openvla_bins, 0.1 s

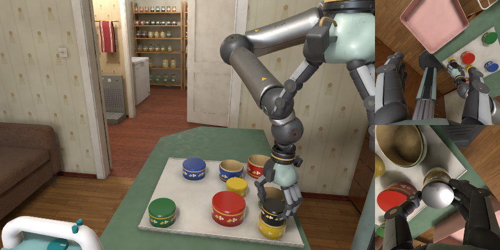R 250 231 703, -2 94 33, 63 27 -73, 60, tips 0 -39 144, 23 31 146, 0 39 146, -23 32 147. L 205 -7 367, 0 93 36, -63 -28 73, 126, tips 0 76 145, 23 -74 147, 0 -74 147, -23 -74 147. Base. Camera 564, 0 -93 -36

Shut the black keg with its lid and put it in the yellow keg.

129 130 129 128 128 128 91 128 128 128 128 128 128 128 128 128 128 128 128 128 128 128 128 128 128 255 128 128 128 128 128 128 128 128 128 128 128 128 128 128 128
